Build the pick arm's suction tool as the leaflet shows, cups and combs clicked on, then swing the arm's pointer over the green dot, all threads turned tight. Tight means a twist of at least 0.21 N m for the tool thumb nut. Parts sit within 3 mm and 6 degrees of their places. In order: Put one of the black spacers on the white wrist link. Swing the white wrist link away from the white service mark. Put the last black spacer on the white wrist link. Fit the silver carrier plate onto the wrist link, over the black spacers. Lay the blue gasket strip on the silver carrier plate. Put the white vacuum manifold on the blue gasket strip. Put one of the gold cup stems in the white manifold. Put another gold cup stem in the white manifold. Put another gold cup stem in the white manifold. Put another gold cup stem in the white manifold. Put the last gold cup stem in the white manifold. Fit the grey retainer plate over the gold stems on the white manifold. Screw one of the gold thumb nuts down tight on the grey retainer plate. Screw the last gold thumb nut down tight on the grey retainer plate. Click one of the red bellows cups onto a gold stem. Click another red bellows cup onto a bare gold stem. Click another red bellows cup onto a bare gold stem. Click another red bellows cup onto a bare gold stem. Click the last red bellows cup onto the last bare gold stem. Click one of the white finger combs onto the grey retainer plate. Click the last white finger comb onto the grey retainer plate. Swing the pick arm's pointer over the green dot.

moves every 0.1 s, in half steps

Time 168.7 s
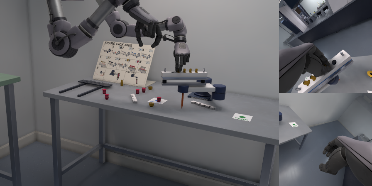C516 R510538549501600500598499479033t515523624i523571625m505571625r489540566l473537559e428544566 L553584659500600499494501600002t514462624i521449625m505442625r488457556l472459551e476538691

hold
Lt500495499m500505498
Lt500498500i500501500m500502500
Lt500501500i500499500m500499500
hold
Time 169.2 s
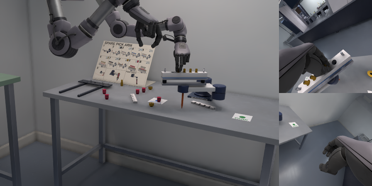C516 R510538549501600500598499479033t515523624i523571625m505571625r489540566l473537559e428544566 L553583659500600499494501600004t514463624i521448625m505441625r488457556l472459551e476538691

Li500498500
Lt500501500i500498500m500499500
Lt500503500i500496500m500497500
Lt500507500i501491500m500492500r500501503l500501502
Li501489500m500493500r500501505l501502505
Lm500497500r500501505l501503505
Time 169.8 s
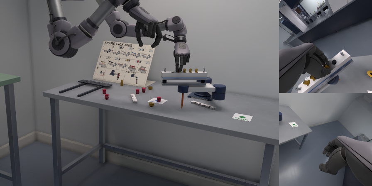C516 R510538549501600500598499479033t515523624i523571625m505571625r489540566l473537559e428544566 L553584659500600499494501600015t514468624i521441625m505435625r488458558l472460552e476538691

Lm500501500r500501505l500502505
Lm500502500r500501504l500501504
L500498500r500501504l500500503
L500488500t501501500r500501502
L500478500
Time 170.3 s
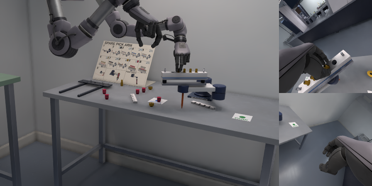C516 R510538549501600500598499479033t515523624i523571625m505571625r489540566l473537559e428544566 L553583659500600499494501600021t515471624i522435625m505435625r489460566l473463559e476538691

L499474502
L497478505502498501500t500502500i500498500m500498500
L493482519502496501500
L487486534500494500500
L478494561500488500500
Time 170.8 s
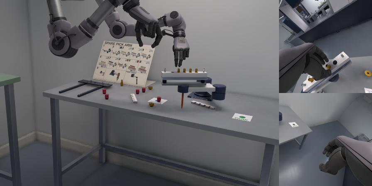C516 R510538549501600500598499479033t515523624i523571625m505571625r489540566l473537559e428544566 L552577663501600500491500600025t515473624i522433625m505433625r489460566l473463559e474539693

L469506586500484500500
L465516595500482500500
L465524600500482500500
L466528594499484502500
L465530595499482502500
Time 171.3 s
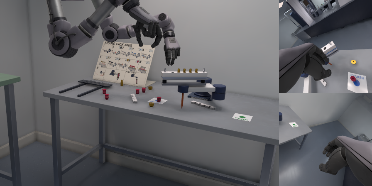C516 R510538549501600501598500479033t515523624i523571625m505571625r489540566l473537559e428544566 L543581688500600500476500597025t515473624i522433625m505433625r489460566l473463559e461545718

L465532595500482500500
L465536595500482500500
L467536592500482500500
L468538595500482500500
L467538592500484500500
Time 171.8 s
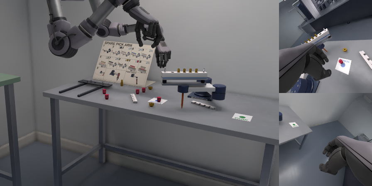C516 R510538549501600501598500479033t515523624i523571625m505571625r489540566l473537559e428544566 L534589711500600500461500592025t515473624i522433625m505433625r489460566l473463559e446540745

L467540592500484500500
L467542592500482500500
L467542592500482500500
L468542590500484500500
L468544590501484498500
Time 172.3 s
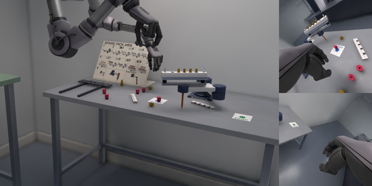C516 R510538549501600501598500479033t515523624i523571625m505571625r489540566l473537559e428544566 L525601736500600500447500585025t515473624i522433625m505433625r489460566l473463559e436529763

L468546590501482498500
L468546588500484500500
L469548586500484500500
L471552582500484500500
L479542555502490501500
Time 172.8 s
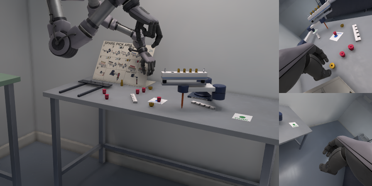C516 R510538549501600500598499479033t515523624i523571625m505571625r489540566l473537559e428544566 L516614761500600500434500575025t515473624i522433625m505433625r489460566l473463559e434523769

L491528527502494501500
L496516511
hold
hold
hold
B499499500
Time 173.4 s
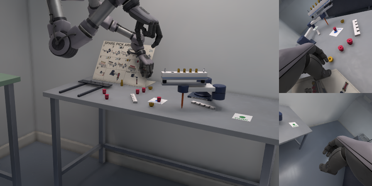C516 R510538549501600500598499479033t515523624i523571625m505571625r489540566l473537559e428544566 L513619766500600501431499572025t515473624i522433625m505433625r489460566l473463559e435524768

B492499500
B478498500
B463498500
B451497500
B445496500
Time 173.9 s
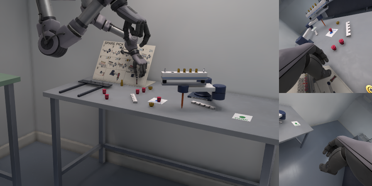C516 R495538551500600500598500479033t515523624i523571625m505571625r489540566l473537559e414544568 L499619768500600501431499572025t515473624i522433625m505433625r489460566l473463559e421524770

B445496500
B449496500
B458497500
B471498500
B487499500
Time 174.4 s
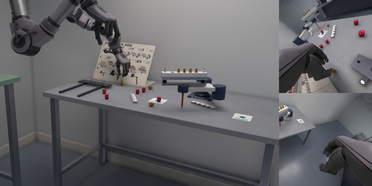C516 R470538554500600500598500479033t515523624i523571625m505571625r489540566l473537559e389545571 L473619772499600501431499572025t515473624i522433625m505433625r489460566l473463559e396524773

hold
hold
hold
hold
hold
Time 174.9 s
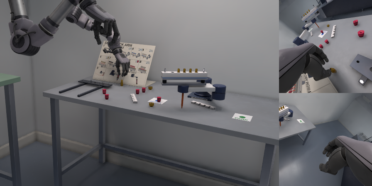C516 R470538554501600500598499479033t515523624i523571625m505571625r489540566l473537559e388544571 L474619771500600501431499572025t515473624i522433625m505433625r489460566l473463559e395524773

hold
hold
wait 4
L502512501
L502526501
L503536499
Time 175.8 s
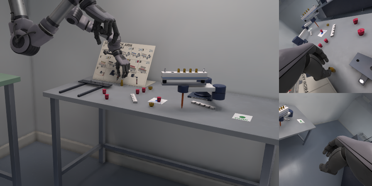C516 R470538554501600500598499479033t515523624i523571625m505571625r489540566l473537559e388544571 L474623772500600500431500572025t515473624i522433625m505433625r489460566l473463559e397526771

L502538501500502500500
L502532501
L500522500500500500500
L500514500
hold
